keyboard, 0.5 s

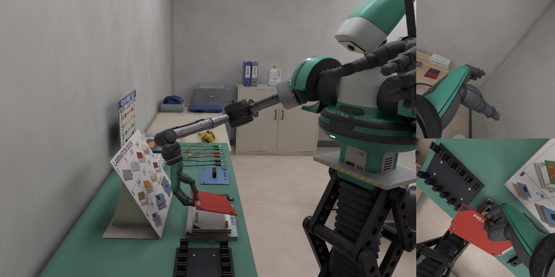R -17 486 1068, 87 49 -7, -49 83 -24, 0, tips 19 62 112, 21 72 127, 4 70 126, -12 71 121, -28 80 110. L 206 38 484, -93 29 -24, -22 8 97, 96, tips 15 12 123, 21 -106 124, 4 -106 125, -13 -107 122, -28 -104 102. Base. Camera 623, 0 26 96, 100 -2 0

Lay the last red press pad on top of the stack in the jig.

R> a5 f35 w50 i10 e10 l10
